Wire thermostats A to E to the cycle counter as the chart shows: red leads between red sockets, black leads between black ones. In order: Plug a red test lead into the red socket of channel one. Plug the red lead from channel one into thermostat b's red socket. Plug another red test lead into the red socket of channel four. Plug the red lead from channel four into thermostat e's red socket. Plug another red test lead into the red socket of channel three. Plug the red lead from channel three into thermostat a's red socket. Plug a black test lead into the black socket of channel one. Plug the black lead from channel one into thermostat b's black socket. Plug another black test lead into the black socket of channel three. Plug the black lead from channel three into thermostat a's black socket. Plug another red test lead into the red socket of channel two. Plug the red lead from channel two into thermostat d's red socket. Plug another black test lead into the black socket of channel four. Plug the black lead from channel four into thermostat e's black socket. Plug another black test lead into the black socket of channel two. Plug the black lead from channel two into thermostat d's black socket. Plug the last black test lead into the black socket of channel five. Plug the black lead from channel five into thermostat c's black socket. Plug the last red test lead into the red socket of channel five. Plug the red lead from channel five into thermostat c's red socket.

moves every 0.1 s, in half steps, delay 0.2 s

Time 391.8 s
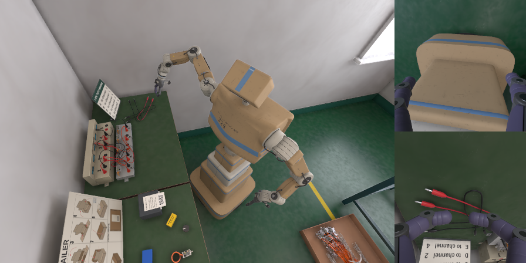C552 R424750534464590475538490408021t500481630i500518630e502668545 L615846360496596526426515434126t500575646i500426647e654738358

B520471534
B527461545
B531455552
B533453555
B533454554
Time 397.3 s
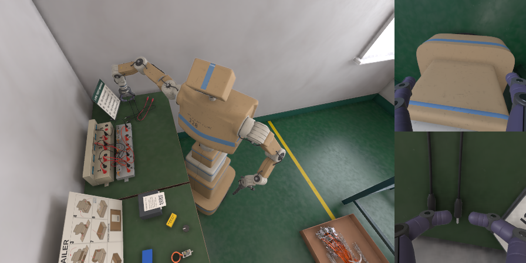C552 R365766533498600505410500457021t500481630i500518630e416675521 L589845384488596524449515415126t500575646i500426647e626738394

R497510497
R493506496
R495506496
R500508500t500499500
hold
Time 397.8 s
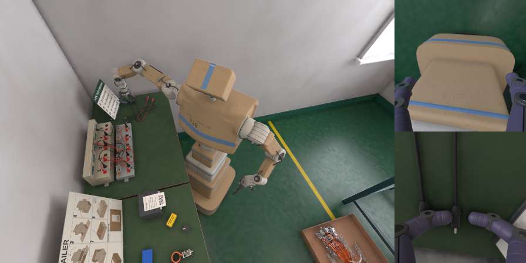C552 R364771532498600505409500458020t500482630i500518630e414678519 L589846384488596524449515415126t500575646i500426647e626738394

Ri500500501
Rt500499501
hold
hold
R502500501t500504501i500496501
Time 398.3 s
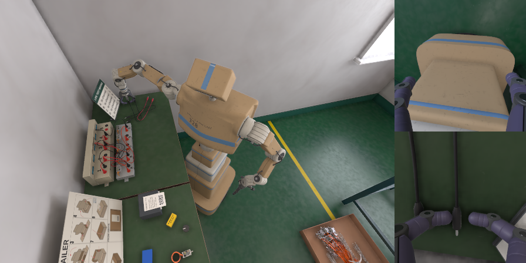C552 R364772532498600505409500458021t500481629i500518630e413678518 L589846384488596524449515415126t500575646i500426647e626738394

R502502501
hold
Rt500503501i500496501
Ri500496501
Rt500503501i500496501
